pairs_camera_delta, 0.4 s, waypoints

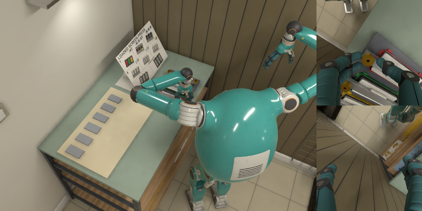R 662 -233 1594, 0 62 79, -97 18 -15, 126, tips 0 -75 146, 12 74 147, -12 74 147. L 159 -35 1809, 0 61 79, -99 9 -6, 28, tips 0 23 145, 12 -22 147, -12 -22 146. Base. Camera 2262, 0 -62 -79

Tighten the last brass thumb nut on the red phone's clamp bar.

R: position x=+0 y=+0 z=+0 | L: position x=+0 y=+0 z=+0 rotation rx=+0.0 ry=+4.7 rz=+5.9 grip=-10 thumb thumb_x=+0 thumb_y=-5 thumb_z=+0 index index_x=+0 index_y=+5 index_z=+0 middle middle_x=+0 middle_y=+4 middle_z=+0
